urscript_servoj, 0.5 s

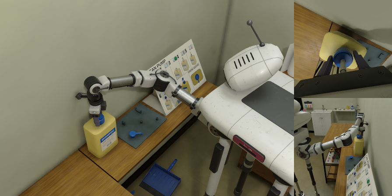R joints -10 106 -79 69 -79 106 -145, 658 425 217, 1 -2 -100, 73 -68 2, 62. Torso joints 527. Base. Camera -325 920 1377, 56 -46 -69, -64 -77 -1
servoj([-0.1698, 1.8571, -1.3809, 1.2054, -1.3791, 1.8579, -2.5345])
rq_move(111)
set_torso([0.527])
set_base([0.000, 0.000, 0.0000])

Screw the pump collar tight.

servoj([-0.1736, 1.8498, -1.3713, 1.2016, -1.3891, 1.8684, -2.7924])
rq_move(145)
